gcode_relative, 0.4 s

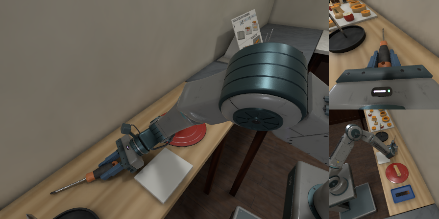R 674 252 19, 48 77 -42, 85 -53 0, 32. Base. Camera 340 392 507, 44 -64 -63, -83 -55 -2

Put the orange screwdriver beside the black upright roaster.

G91 G1 X-0.9 Y0.2 Z-0.4 A0.0 B0.0 C0.0 S44.5
